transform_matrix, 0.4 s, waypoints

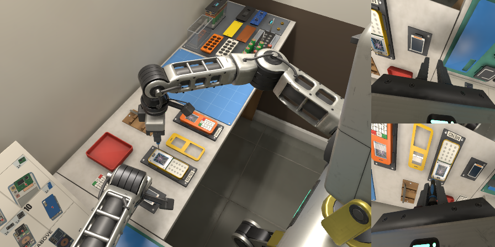R 507 -2 107, 0 0 -100, -67 74 0, 16. L 425 178 61, 20 -7 -98, -22 97 -11, 20. Base. Camera 160 307 759, 38 -48 -79, -76 -65 3
right matrix: -0.740 -0.673 0.004 0.507 -0.673 0.740 0.004 -0.002 -0.006 0.000 -1.000 0.107; gripper: 0.016
left matrix: -0.956 -0.218 0.197 0.425 -0.235 0.970 -0.066 0.178 -0.177 -0.109 -0.978 0.061; gripper: 0.020
base: 0.000 0.000 0.000

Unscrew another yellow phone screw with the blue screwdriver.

right matrix: -0.757 -0.653 -0.006 0.507 -0.653 0.757 -0.003 -0.002 0.007 0.001 -1.000 0.110; gripper: 0.000
left matrix: -0.956 -0.218 0.196 0.426 -0.235 0.970 -0.066 0.178 -0.176 -0.109 -0.978 0.061
